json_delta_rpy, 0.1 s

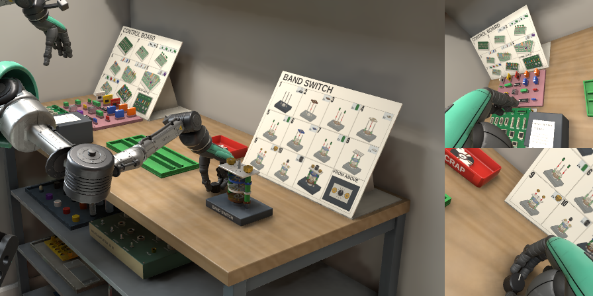R 364 -606 859, 0 1 -100, 82 -57 0, 24, tips 15 28 125, 24 67 125, 6 66 126, -10 40 66, -22 39 59. L 506 -67 1128, 0 0 -100, -100 0 0, 96, tips 15 12 123, 21 -106 124, 4 -106 125, -13 -107 122, -28 -104 102. Base. Camera -1091 -1107 1525, 89 30 -34, 32 -95 1

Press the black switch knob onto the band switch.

{"right": {"grip": 0.21, "thumb": {"thumb_x": 1.0, "thumb_y": 9.1, "thumb_z": -1.0}, "index": {"index_x": 0.1, "index_y": -5.8, "index_z": -0.9}, "middle": {"middle_x": 0.0, "middle_y": -6.4, "middle_z": -0.9}, "ring": {"ring_x": 0.1, "ring_y": 0.1, "ring_z": -0.9}, "little": {"little_x": 0.7, "little_y": 0.0, "little_z": -1.1}}}
